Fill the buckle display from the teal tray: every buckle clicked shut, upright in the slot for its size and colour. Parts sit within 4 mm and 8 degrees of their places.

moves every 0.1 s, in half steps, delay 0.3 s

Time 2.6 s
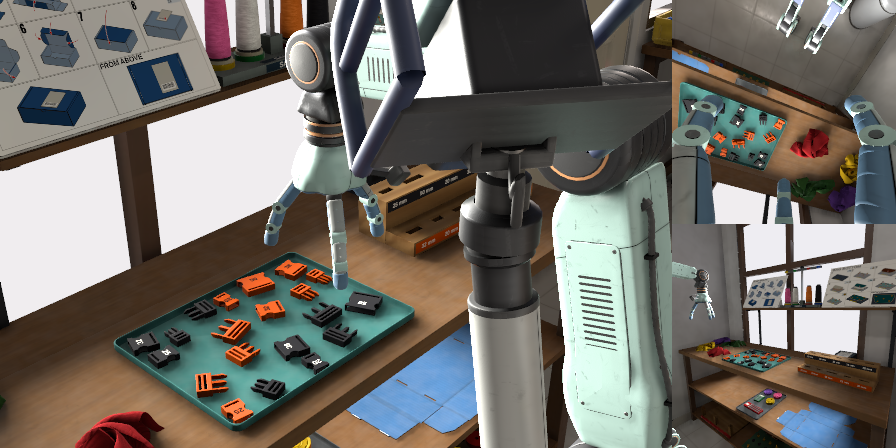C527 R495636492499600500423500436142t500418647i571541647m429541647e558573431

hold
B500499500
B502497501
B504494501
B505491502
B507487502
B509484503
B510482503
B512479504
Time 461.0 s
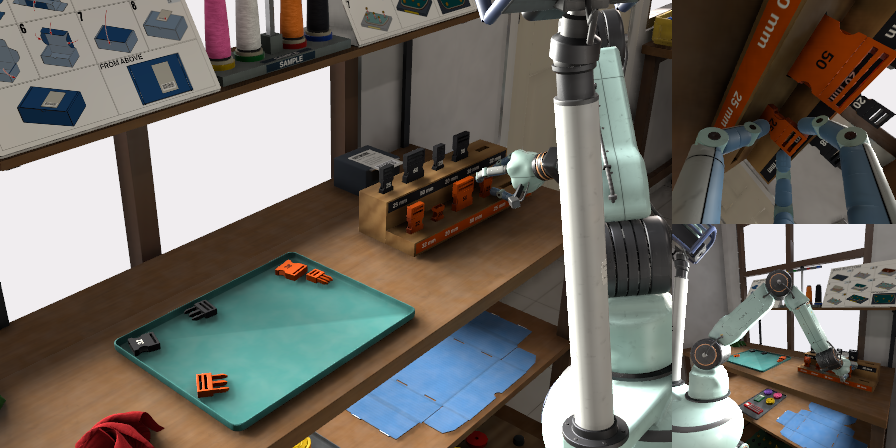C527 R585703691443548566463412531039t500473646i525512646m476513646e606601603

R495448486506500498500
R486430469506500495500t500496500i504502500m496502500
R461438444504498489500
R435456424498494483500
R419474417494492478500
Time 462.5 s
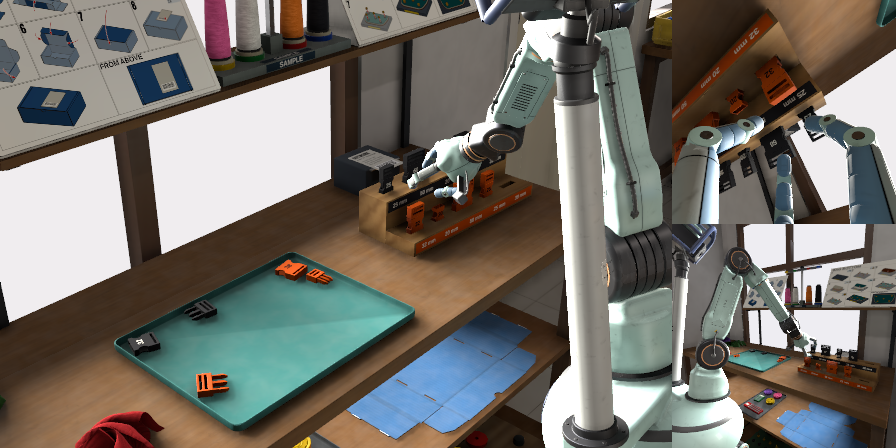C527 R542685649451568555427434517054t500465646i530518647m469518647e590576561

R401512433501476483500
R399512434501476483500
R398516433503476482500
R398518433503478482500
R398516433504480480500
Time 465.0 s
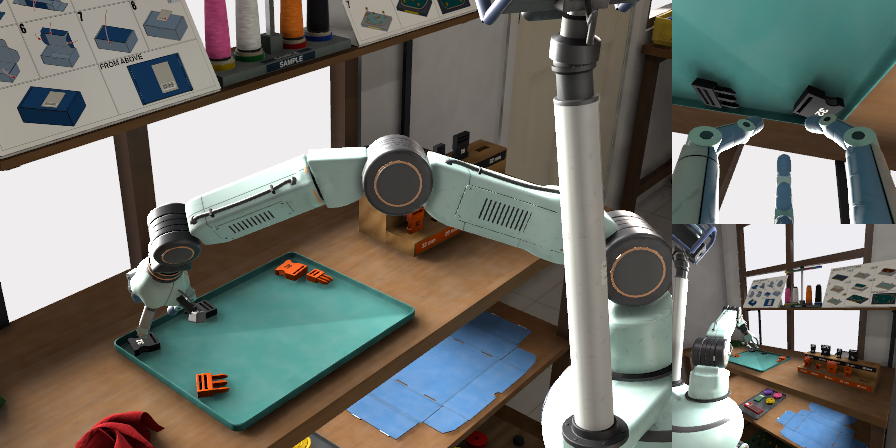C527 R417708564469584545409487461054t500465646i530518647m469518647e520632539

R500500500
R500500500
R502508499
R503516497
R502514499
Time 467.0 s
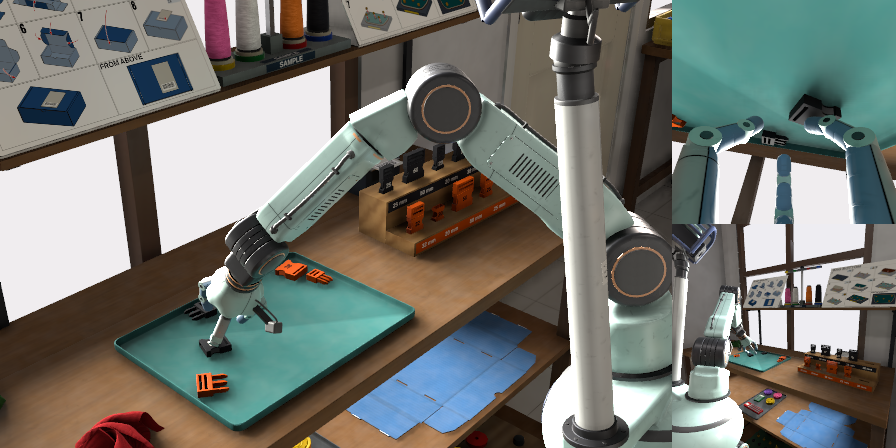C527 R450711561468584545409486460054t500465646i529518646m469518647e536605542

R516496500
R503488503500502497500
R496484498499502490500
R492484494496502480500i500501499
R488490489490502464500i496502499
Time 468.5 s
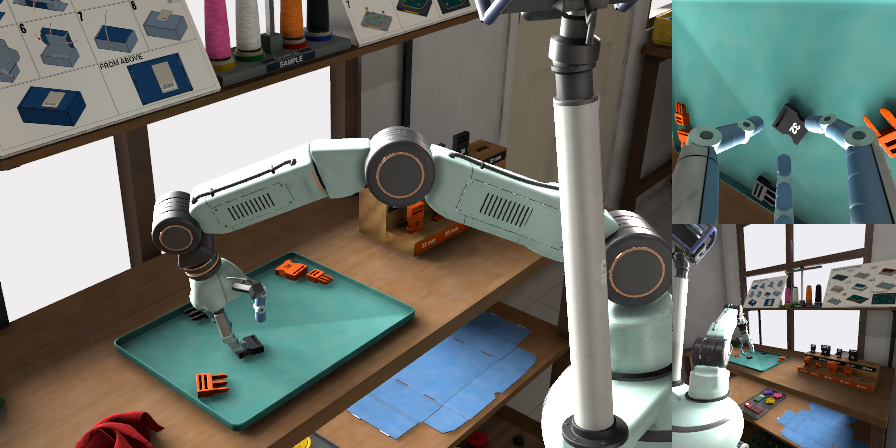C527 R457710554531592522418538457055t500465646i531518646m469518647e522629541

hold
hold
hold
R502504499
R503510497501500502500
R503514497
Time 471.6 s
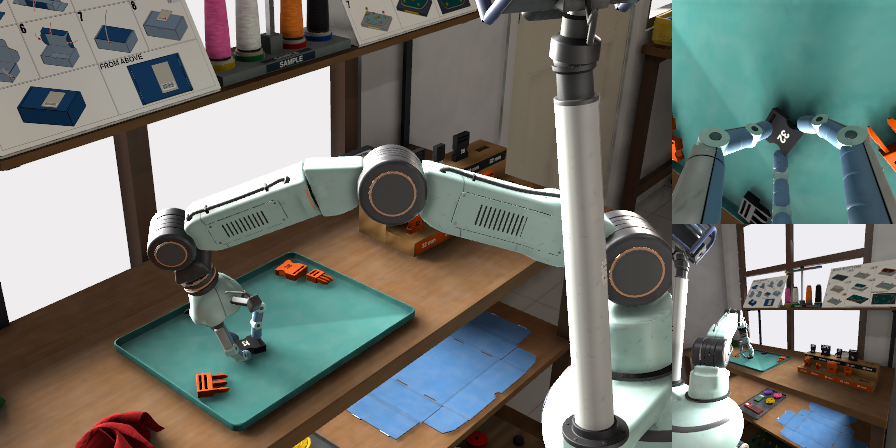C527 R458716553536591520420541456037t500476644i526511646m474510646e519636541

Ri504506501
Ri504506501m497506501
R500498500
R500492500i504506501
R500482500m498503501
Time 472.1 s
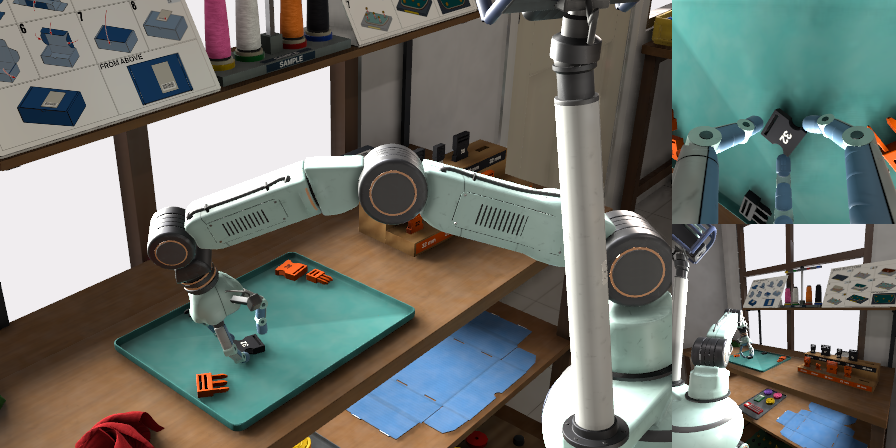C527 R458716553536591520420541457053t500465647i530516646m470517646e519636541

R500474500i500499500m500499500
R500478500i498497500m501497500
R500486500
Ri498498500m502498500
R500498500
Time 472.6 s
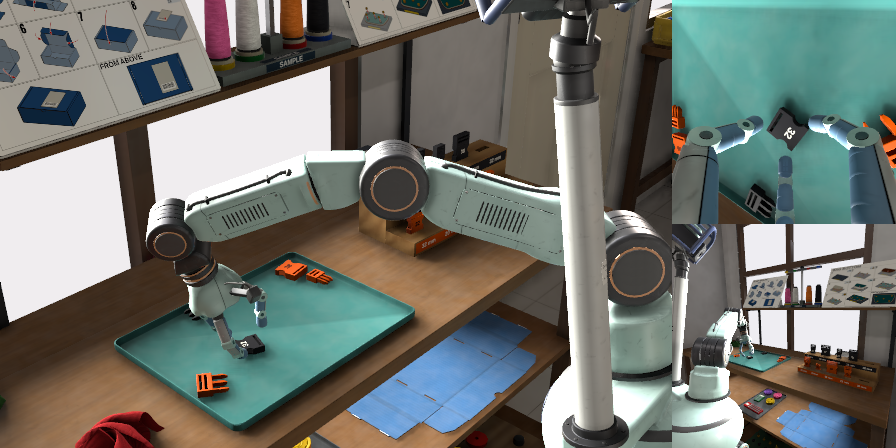C527 R458711553536591520420541456059t500465647i533521647m468520647e520634541

hold
hold
R503508500500502500500
R504516502499502498500
R503518503499502498500
R501518502
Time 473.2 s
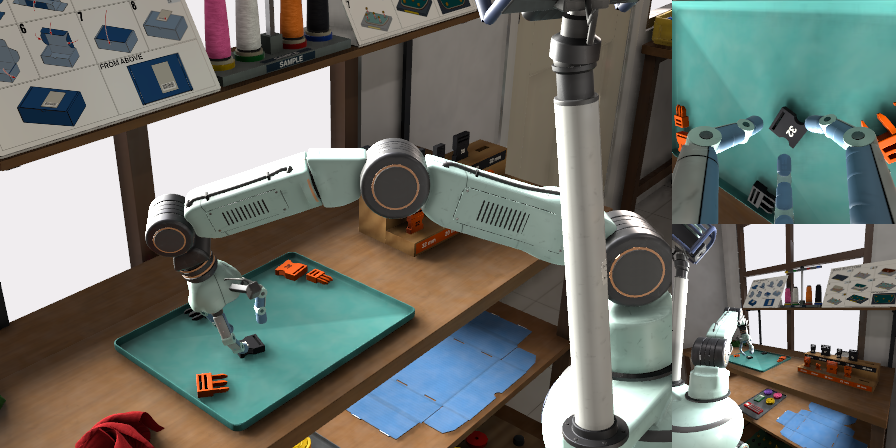C527 R458710553536591520420541456055t500465647i531518647m470518647e520634541

R500516500
R500516500t500506500i495497500m505497500
R500512500t500510500
Rt500505500i495497500m505497500
Rt500505500i495498500m505498500
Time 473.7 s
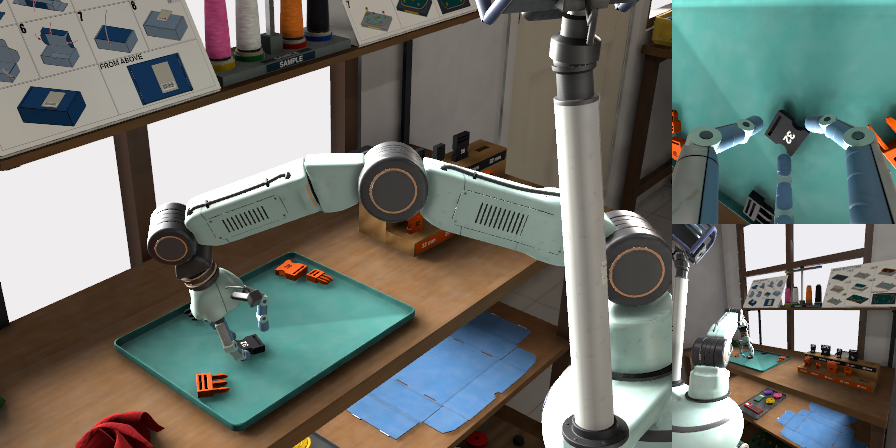C527 R458715553537591519420542457055t500465647i531518647m470518647e519636542

Rt500502499i496499499m504499499
Rt500505498i492497497m508497497
Rt500506497i488495495m512495495
Rt500505498
hold
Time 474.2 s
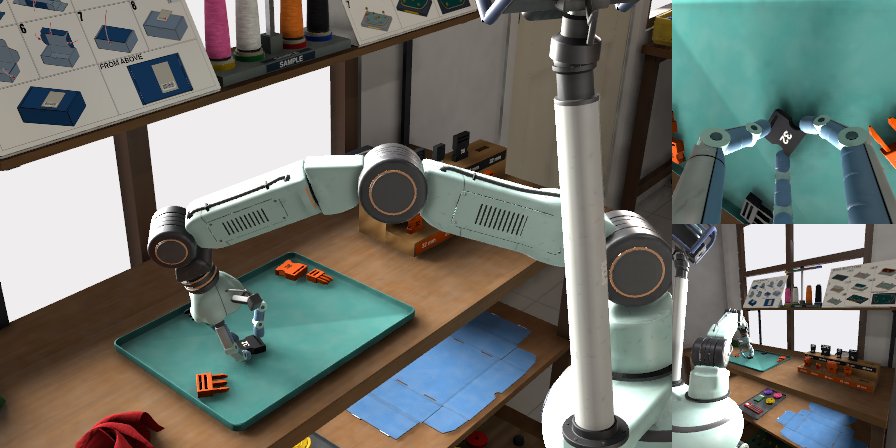C527 R458716553537591519419541457040t500475646i527513647m474513647e519636542

Ri489497497
Rm511498497
R500498500t500498501i493500498m508500498
R500486500t500499500i490499497m510499497
R503472503t500501500i489498497m511498497
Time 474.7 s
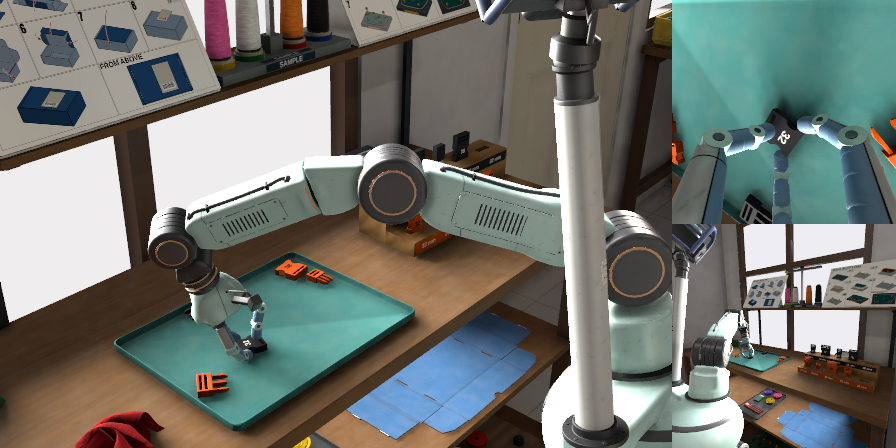C527 R458716553537591519420542457034t500480644i526511645m475510645e519636542

R521460524
R544454550
R563456572
R574462581
R581466583
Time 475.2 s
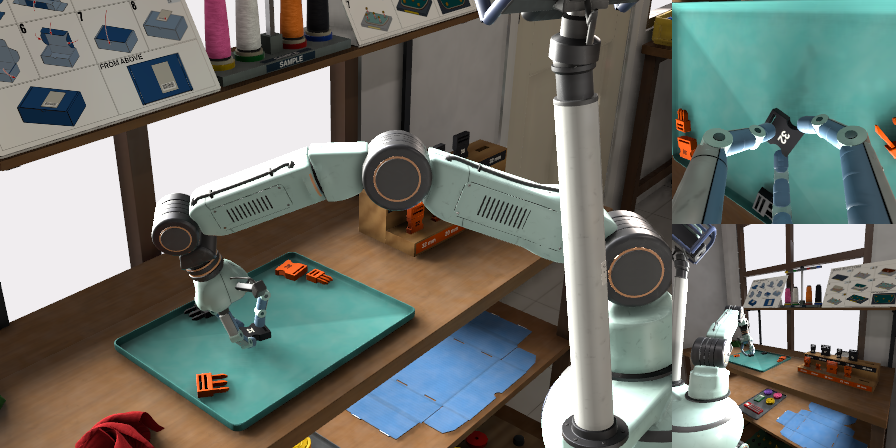C527 R461710557537591519420542457034t500480644i526511646m475510646e521631543

R583466582
R583468582
R583470582503500500500
R584470580508506506500
R587468581513514515500
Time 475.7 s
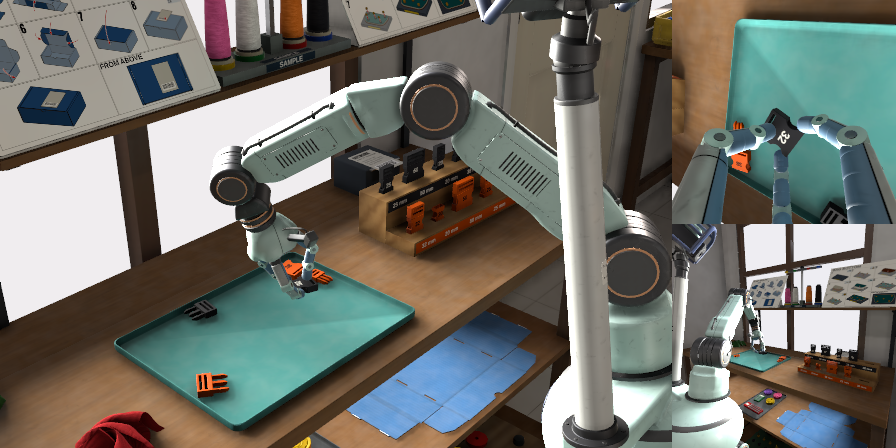C527 R482700579536591519419541457034t500481644i526511646m475510646e536608554

R586468579520520523500
R586470579522524528500
R587472578522524531500
R588472579522524531500
R586472579521526532500
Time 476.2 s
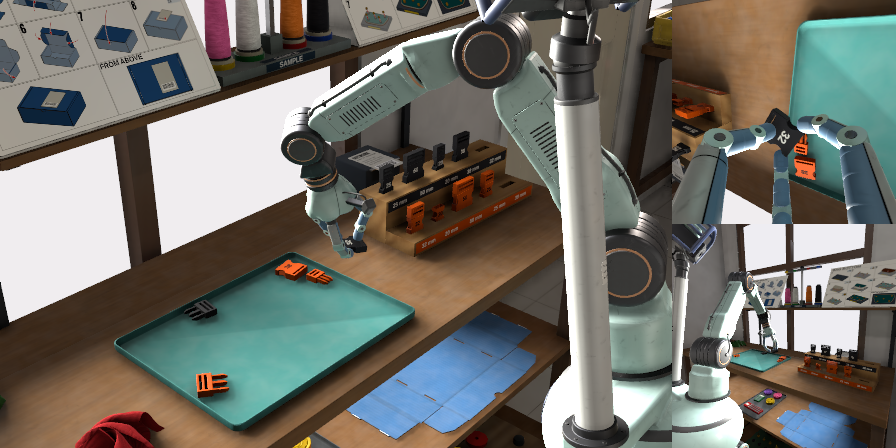C527 R505692602526593526410533471034t500481644i526511646m475510646e557591560

R584474580518526535500
R585476582515524535500
R585476582513522533500
R585478582512522532500
R584480583511520530500
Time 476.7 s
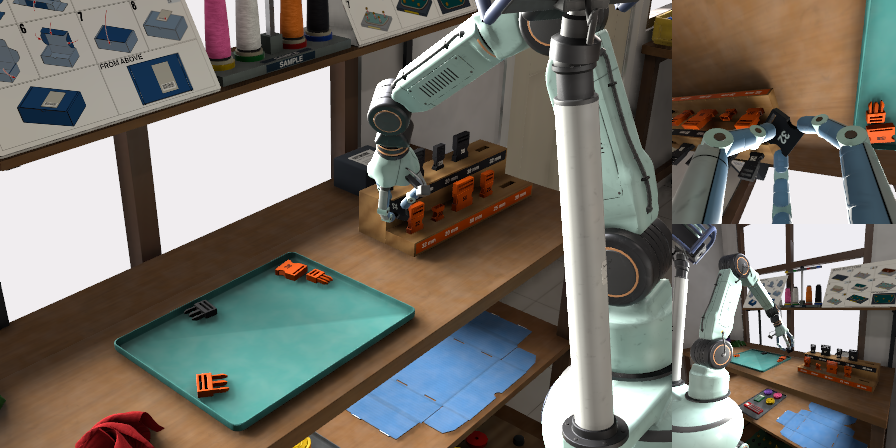C527 R526685623506592538400508496034t500481644i526511646m475510646e581578557

R582480587508518527500
R581482589506514522500
R579484590505512517500
R578486594505510517500
R575490594505508517500
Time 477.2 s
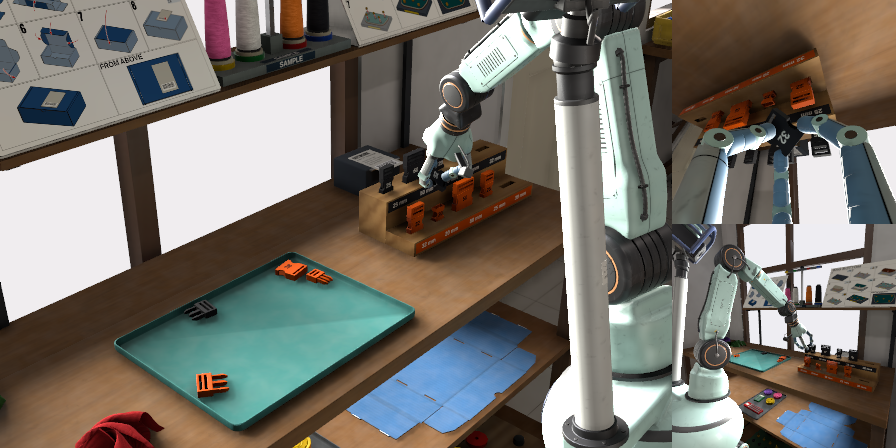C527 R550678649485587547404475516034t500481644i526511646m475510646e591574554

R572494597503510516500
R567496598503510519500
R563500602503510521500
R558506606504514526500
R553514608504516531500
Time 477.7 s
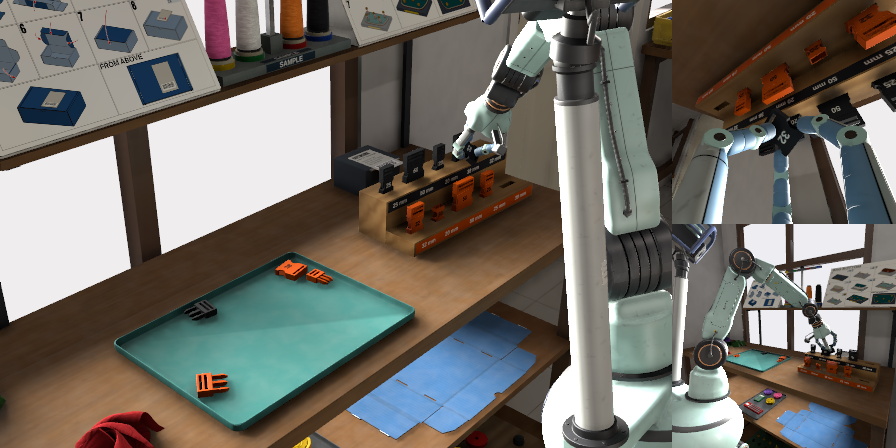C527 R571675675477583551412460525034t500481644i526511646m475510646e592578567

R544522610502518538500
R533528610500518543500
R518534599499516544500
R503538582499514541500
R495532555499512535500
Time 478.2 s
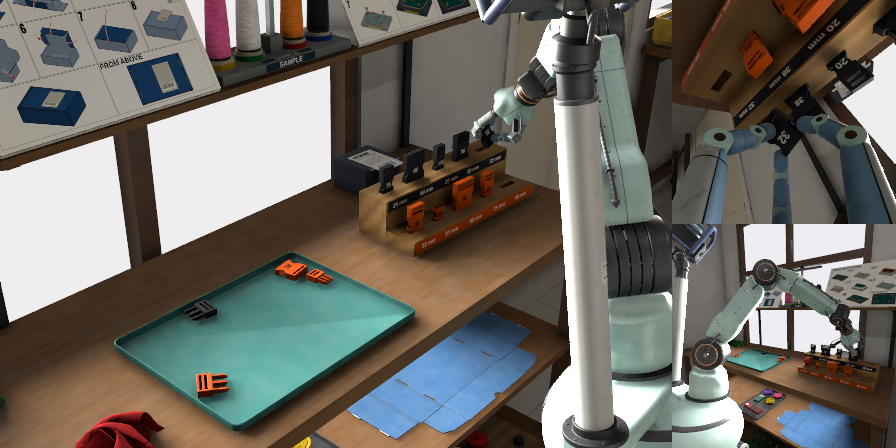C527 R585679705461573556431437536034t500481644i526511646m475510646e599590590

R491522529498510528500
R494512511
R497506503500502506500
hold
hold
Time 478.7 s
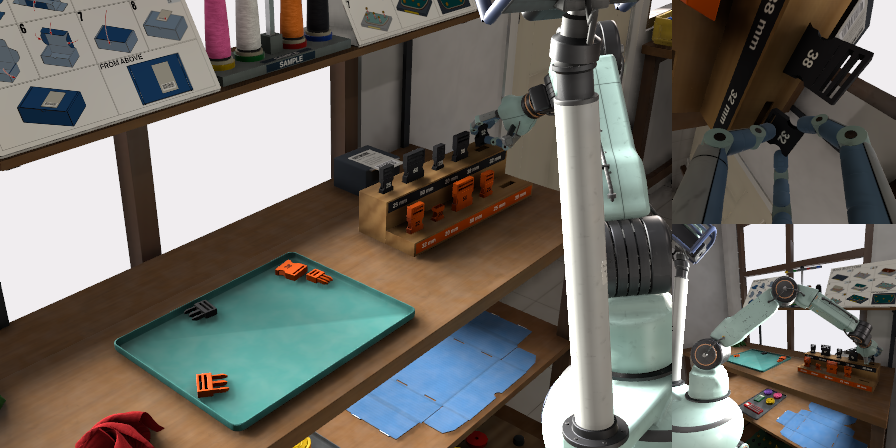C527 R586686721447560560459420544034t500481644i526510646m475510646e606606608

hold
hold
R497500500
R496500498
hold
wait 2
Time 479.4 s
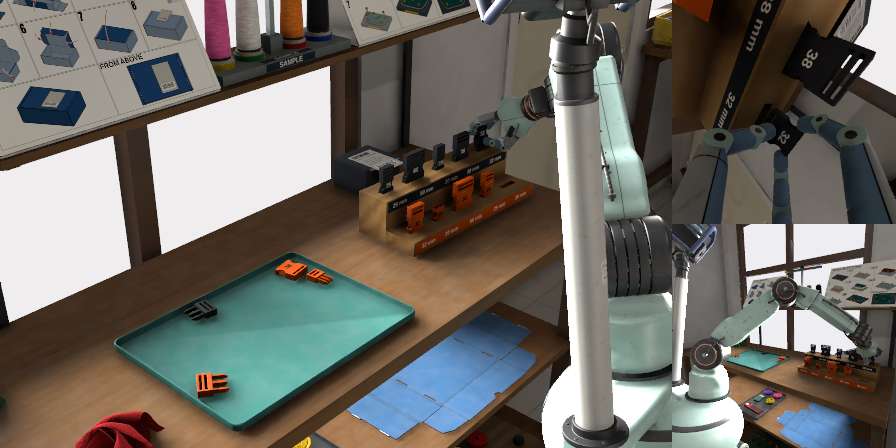C527 R585687721446560560460420544034t500481644i526510646m475510646e607607608

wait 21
R503504500501498502500
R506508500504498505500
R506510500504500505500
R504510499
R502510499
R502508499491500492500
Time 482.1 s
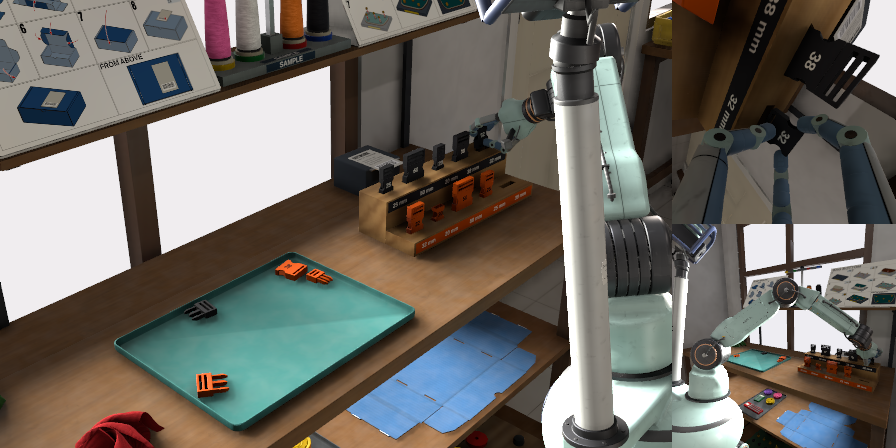C527 R585688721445557560461418542034t500481644i526510646m475510646e607608609

R503504497478498482500
R502498496475498477500
R502498496473500476500
R503500497473500476500
R504500499472500474500
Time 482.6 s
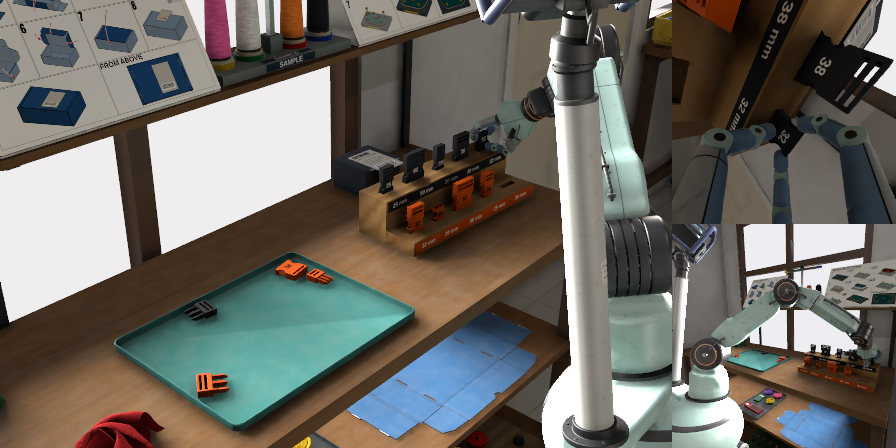C527 R586690720448565556456424548034t500481644i526510646m475510646e607609609

R503502500472500474500
R500502500473500476500
R500502500483502483500
hold
R500502500499500498500
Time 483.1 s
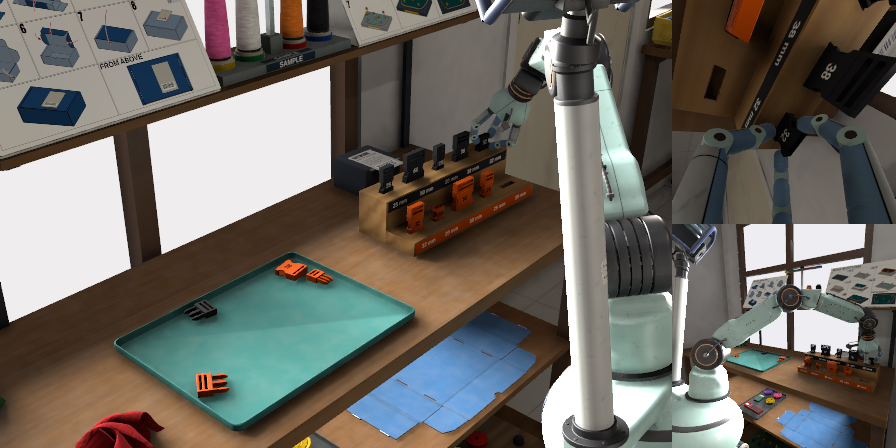C527 R587690719467588534440452564034t500481644i526510646m475510646e604614613

hold
hold
hold
hold
hold
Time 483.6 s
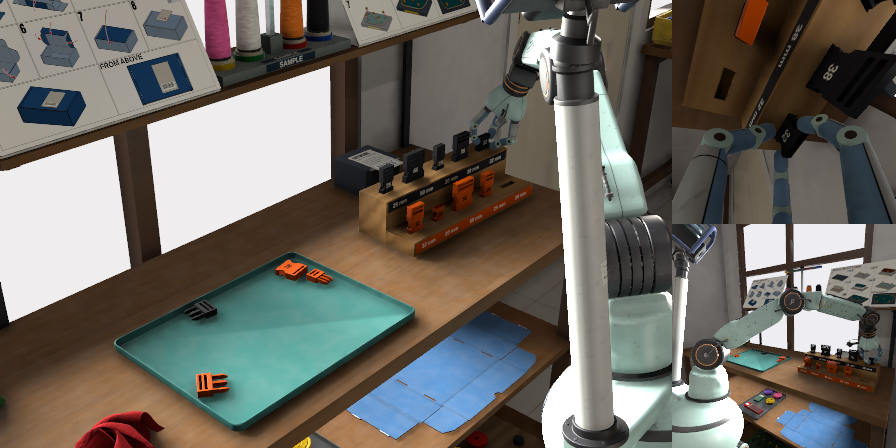C527 R587690719472591530438459567034t500481644i526510646m475510646e603618615

hold
hold
hold
hold
hold
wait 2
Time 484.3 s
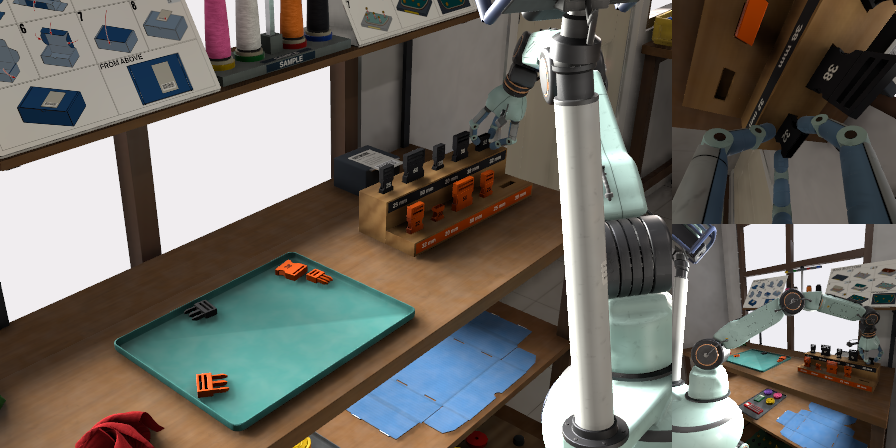C527 R587690719472591530438459567034t500481644i526510646m475510646e603617615

hold
hold
hold
hold
hold
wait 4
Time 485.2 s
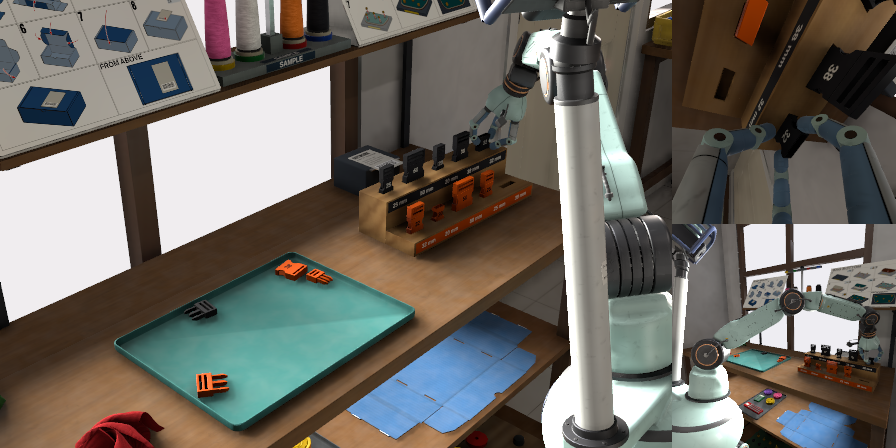C527 R587690719472591530438459567034t500481644i526510646m475510646e603617615

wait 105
Rt500497501i493500498m508499498
Rt500490502i499503500m501503500
Rt500486503i504506501m496506501
Rt500489502i504506501m496507501
Rt500494501i503505501m496506501
Rt500495500m498502500
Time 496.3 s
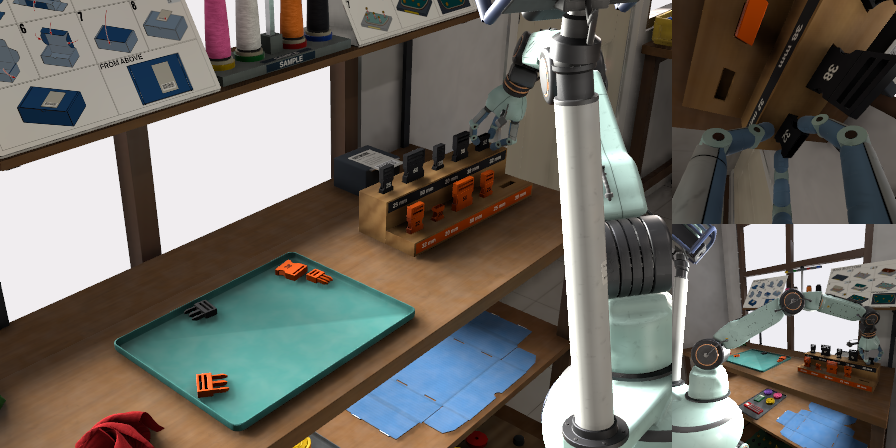C527 R587690719472591530438459567037t500477645i526511646m474511646e603617615

Ri500501500
Rt500495501
R500490500
R500472497t500499501
R500458476t500501500
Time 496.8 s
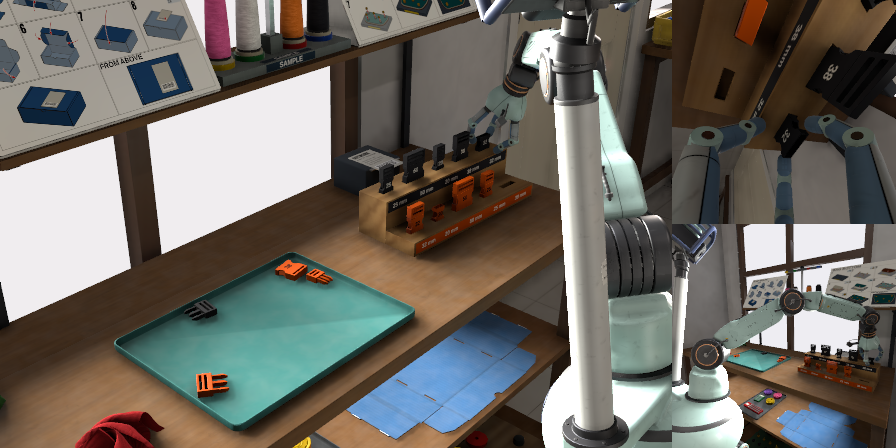C527 R587690719472591530438459567052t500468646i530518647m470518647e603618615

R499452450t500498500i504502500m497502500
R495460419
R491476393
R486486382
R482492380m499500500
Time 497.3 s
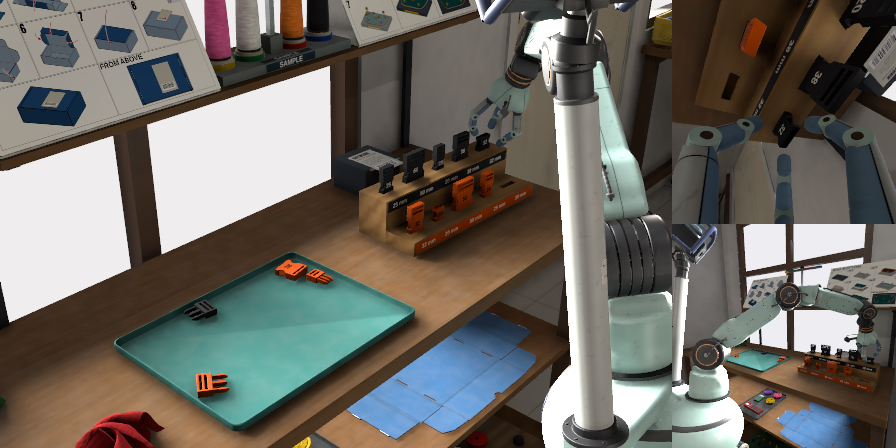C527 R587683714472591530438459567056t500464647i530518647m469518647e602609610

R476496382
R472498383
R466500386493496495500
R462502387488494489500
R455506391481492485500
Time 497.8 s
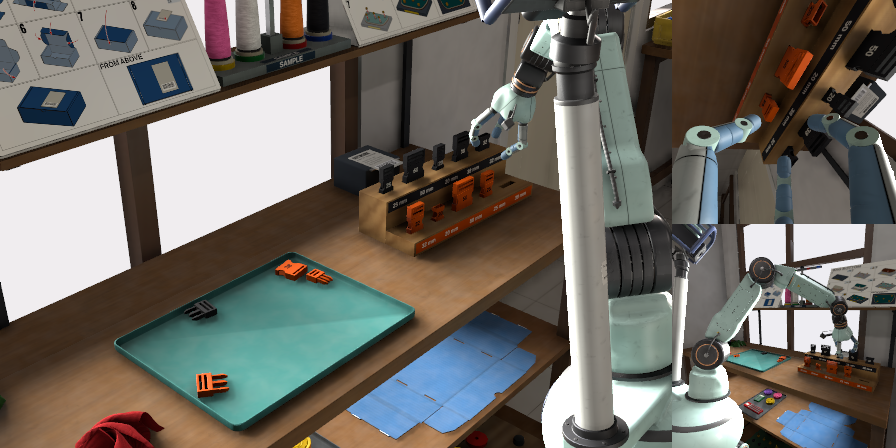C527 R583678683472591531438458567061t500462647i534520647m467519647e597586584

R449506393477490480500
R443508396476490479500
R436510400478490482500
R431514406480490483500
R425516412481492485500
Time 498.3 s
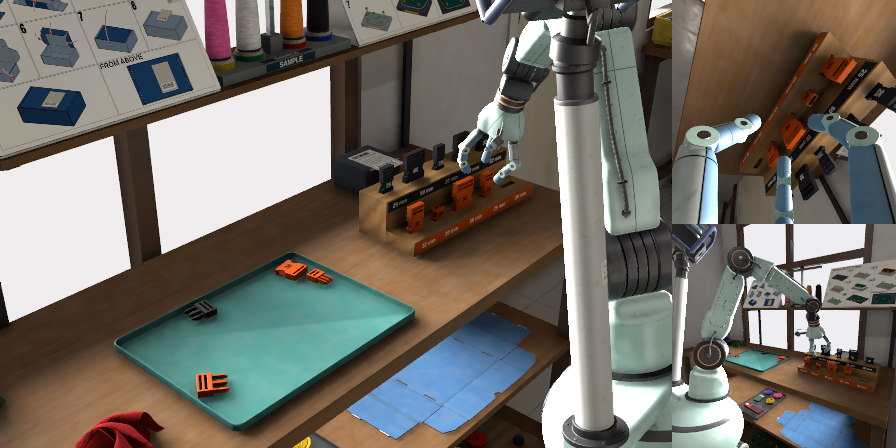C527 R573679652480596519431472567061t500462647i534520647m467519647e593577564

R415520418481492485500
R409520423478490484500
R402524434478490484500
R396528442478490484500
R391530449481492487500
